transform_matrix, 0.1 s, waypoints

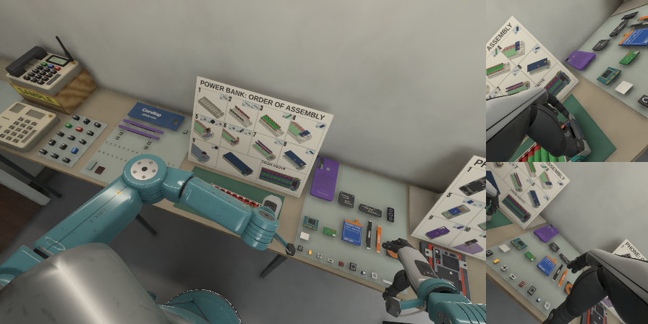R 400 -430 1007, 0 0 -100, 100 0 0, 96, tips 15 -12 123, 21 106 124, 4 106 125. L 461 -123 901, -1 1 -100, -100 5 1, 33, tips 15 -14 124, 15 -80 125, 7 -44 63. Base. Camera 202 -95 1620, 50 13 -86, 33 -94 5
right matrix: 0.000 1.000 0.002 0.400 1.000 0.000 -0.001 -0.430 -0.001 0.002 -1.000 1.007; gripper: 0.096; thumb: 0.015 -0.012 0.123; index: 0.021 0.106 0.124; middle: 0.004 0.106 0.125
left matrix: -0.053 -0.998 -0.012 0.461 -0.998 0.053 0.013 -0.123 -0.013 0.013 -1.000 0.901; gripper: 0.033; thumb: 0.015 -0.014 0.124; index: 0.015 -0.080 0.125; middle: 0.007 -0.044 0.063
base: 0.000 0.000 0.000

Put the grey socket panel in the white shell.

right matrix: 0.000 1.000 0.000 0.400 1.000 0.000 0.000 -0.430 0.000 0.000 -1.000 1.007
left matrix: -0.054 -0.998 -0.013 0.460 -0.998 0.053 0.013 -0.122 -0.012 0.013 -1.000 0.910; thumb: 0.015 -0.015 0.124; index: 0.015 -0.081 0.125
